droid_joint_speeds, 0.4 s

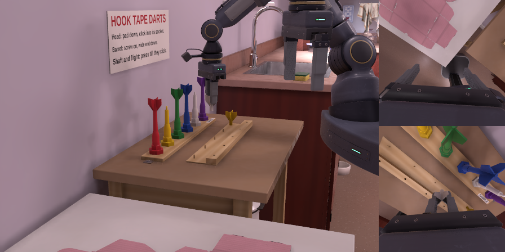R joints 3 28 -21 97 -11 50 -28, 454 -365 974, 0 1 -100, 25 -97 -1, 21. L joints -14 12 -13 93 -18 76 5, 431 270 1139, 0 0 -100, 0 -100 0, 110. Torso joints 570. Camera 781 1034 1266, -17 -95 -26, -98 18 0

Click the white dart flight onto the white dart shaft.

[0.42, 0.05, 0.02, -0.81, 0.14, 0.63, -0.55, 1.00, 0.00, 0.00, 0.00, 0.00, 0.00, 0.00, 0.00, 0.00, 0.000]
